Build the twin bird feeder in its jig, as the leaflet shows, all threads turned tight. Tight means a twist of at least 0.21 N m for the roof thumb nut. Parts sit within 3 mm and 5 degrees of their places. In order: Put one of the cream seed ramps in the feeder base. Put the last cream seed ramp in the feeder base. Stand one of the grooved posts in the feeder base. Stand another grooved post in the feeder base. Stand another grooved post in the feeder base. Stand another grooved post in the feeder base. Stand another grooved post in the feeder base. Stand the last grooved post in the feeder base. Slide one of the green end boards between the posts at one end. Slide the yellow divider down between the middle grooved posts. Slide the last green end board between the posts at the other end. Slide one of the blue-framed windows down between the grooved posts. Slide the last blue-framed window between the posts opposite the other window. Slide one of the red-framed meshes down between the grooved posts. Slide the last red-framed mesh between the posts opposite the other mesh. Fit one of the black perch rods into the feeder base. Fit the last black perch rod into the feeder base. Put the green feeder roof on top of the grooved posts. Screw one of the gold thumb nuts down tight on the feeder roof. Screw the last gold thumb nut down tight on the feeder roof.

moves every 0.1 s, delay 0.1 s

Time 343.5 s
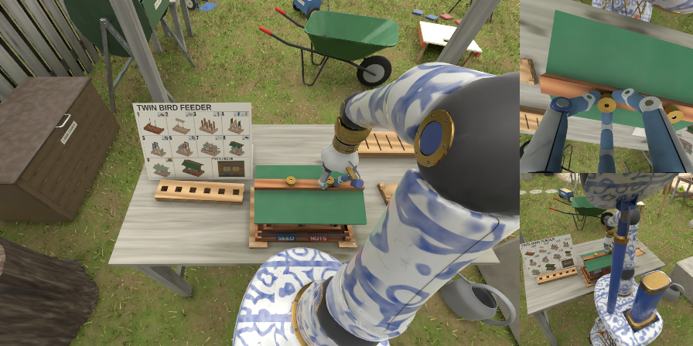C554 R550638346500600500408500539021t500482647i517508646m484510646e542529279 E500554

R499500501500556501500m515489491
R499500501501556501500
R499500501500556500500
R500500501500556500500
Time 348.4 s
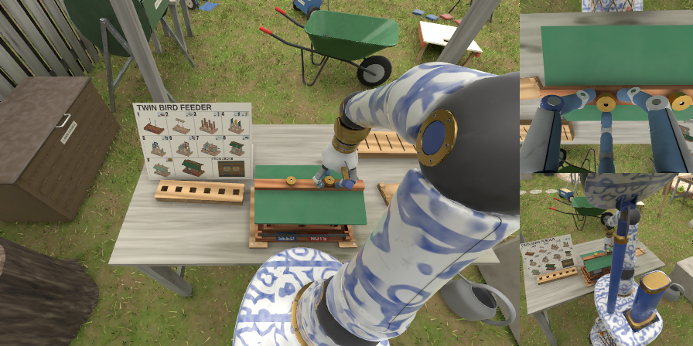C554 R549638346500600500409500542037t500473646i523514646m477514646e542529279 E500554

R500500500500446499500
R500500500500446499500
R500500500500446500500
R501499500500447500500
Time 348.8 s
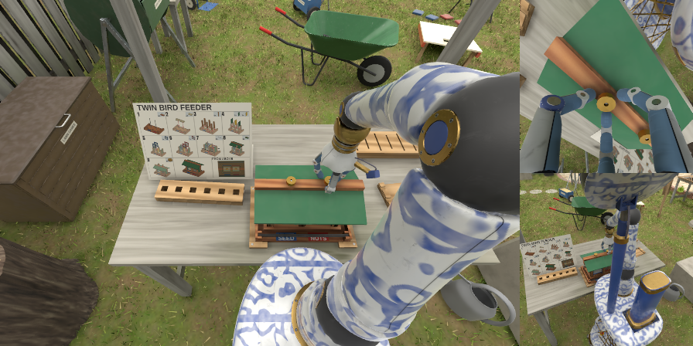C554 R549638346500600500408500461037t500473646i523514646m477514646e543529279 E500554

R500499499500453499500
R500500499500462499500
R500500500500474500500
R500500500500485500500
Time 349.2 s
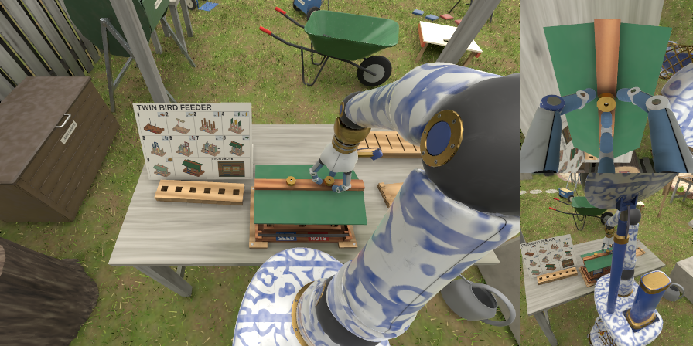C554 R550638346500600500456500410037t500473646i523514646m477514646e543529279 E500554

R500500500500494500500
hold
R500500500500500500500
hold
Rt500502500i498499500m502499500
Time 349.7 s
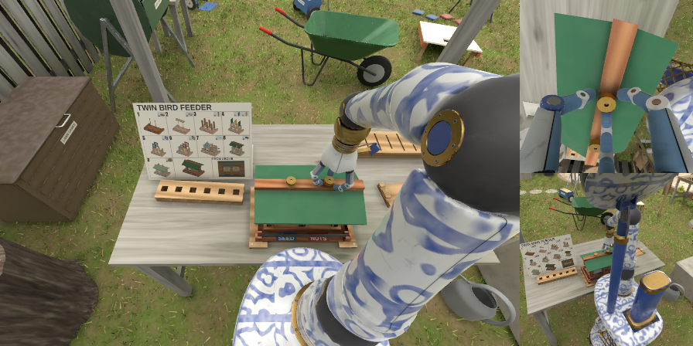C554 R549638346500600500469500405037t500473646i523514646m477514646e543529279 E500554

Rt500505500i496497500m504497500
R500499500500501500500
R500499500500503500500t500505500i496497500m504497500
R500500500500508500500t500505500i496498500m504498500
R500500500500519500500t500505500i496498500m504498500
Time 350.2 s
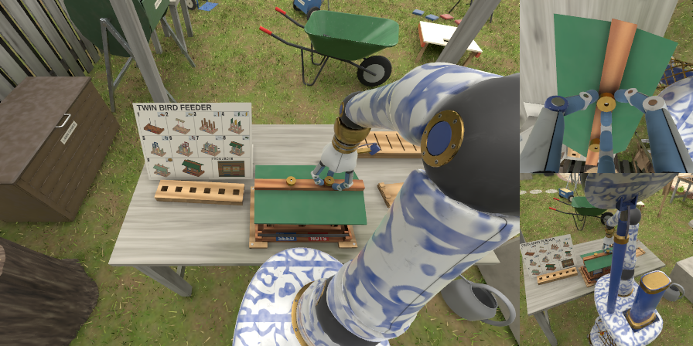C554 R549638346500600500467500406028t500478646i519511646m481511647e543529279 E500554

R500500500500532500500t500499500i499499500m504498500
R500500500500544501500t500501499m501499499
R500500500500552501500t500507497i492496496m506496496
R500500500500555500500t500513495i486493493m512493494
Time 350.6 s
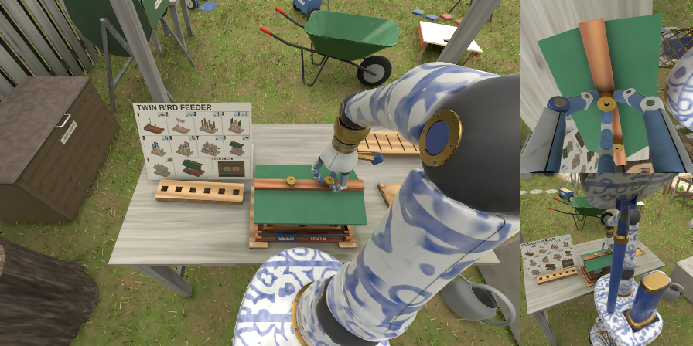C554 R549638346500600500428500431025t500479647i518510647m483510647e543529279 E500554

R500500500500556500500t500515494i481492491m515491492
R500500500500556500500i482492491m515490492
R499500500500556500500t500513494
R499499500500557501500i483493491
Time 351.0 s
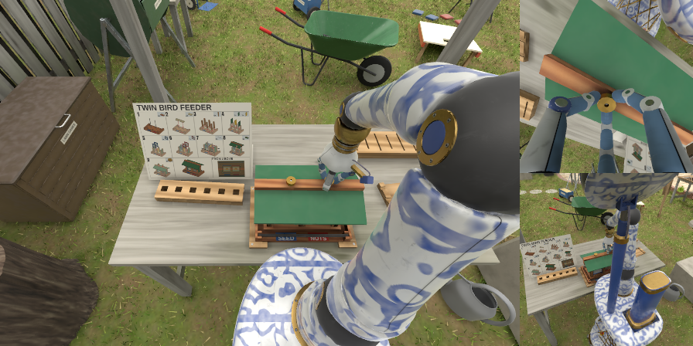C554 R550639346500600500400500509021t500482646i517508646m484510646e542529279 E500554

R500499500500557501500
R500500501500556500500
R499500501500556500500
R500499500500556501500
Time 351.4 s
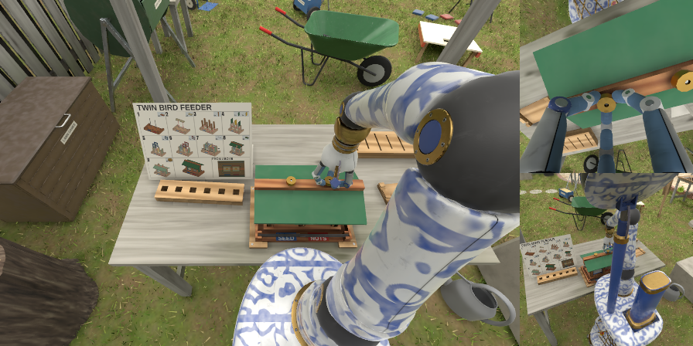C554 R550639346500600500442501582021t500482646i517508646m484509646e542529280 E500554

R500499500500556501500
R500499501500556500500
R500499501500556500500
R500500500501556500500
